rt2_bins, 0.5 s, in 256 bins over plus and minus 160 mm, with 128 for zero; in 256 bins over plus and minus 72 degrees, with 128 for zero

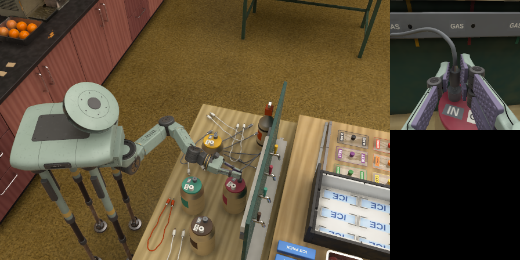R 792 -130 266, 89 -44 -13, -44 -90 0, 16. Base. Camera 595 -1219 1822, 0 67 -75, 100 -4 -4

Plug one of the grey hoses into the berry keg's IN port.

0 130 128 119 129 130 128 255 128 128 128
